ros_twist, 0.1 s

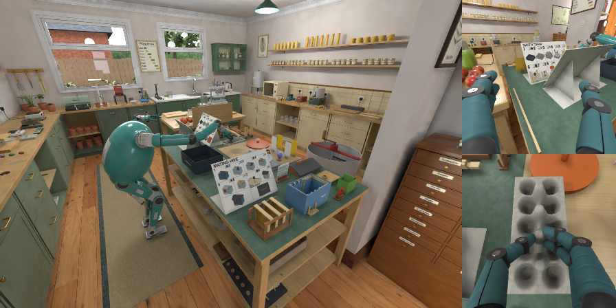R 831 -244 116, 62 6 -78, 10 -100 0, 9, tips 0 -13 145, 12 13 147, -12 13 146. L 340 466 240, 88 -47 -7, -47 -88 -6, 126, tips 0 75 145, 12 -74 147, -12 -74 147. Base. Camera -130 -1738 792, 49 76 -43, 84 -55 -1

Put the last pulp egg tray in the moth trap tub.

right_twist: {linear: {x: -0.087, y: 0.030, z: 0.163}, angular: {x: 0.01, y: -0.01, z: 0.09}}
right_gripper: {position: 0.000}
right_thumb: {thumb_x: 0.000, thumb_y: 0.000, thumb_z: 0.000}
right_index: {index_x: 0.000, index_y: 0.000, index_z: 0.000}
right_middle: {middle_x: 0.000, middle_y: -0.010, middle_z: 0.004}
left_twist: {linear: {x: 0.000, y: 0.000, z: 0.000}, angular: {x: 0.00, y: 0.00, z: 0.00}}
left_gripper: {position: 0.126}
left_thumb: {thumb_x: 0.000, thumb_y: 0.000, thumb_z: 0.000}
left_index: {index_x: 0.000, index_y: 0.000, index_z: 0.000}
left_middle: {middle_x: 0.000, middle_y: 0.000, middle_z: 0.000}
cmd_vel: {linear: {x: 0.000, y: 0.000}, angular: {z: 0.00}}
